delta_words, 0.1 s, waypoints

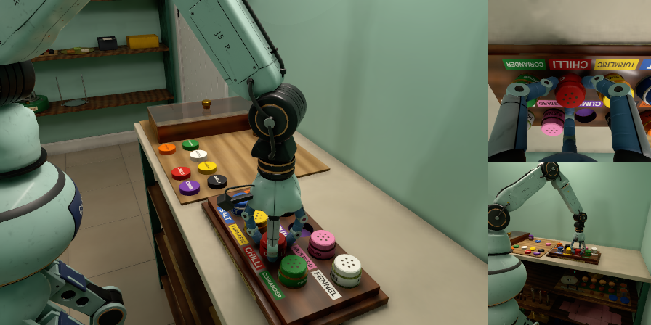R 53 442 511, 1 100 -1, 10 1 99, 43, tips 0 -28 146, 25 15 146, -27 15 146. Base. Camera 494, 0 47 88, 100 0 0

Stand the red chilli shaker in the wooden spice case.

R right 0 tipaway 0 open 1t500499500i502501500m499501500 B500500500
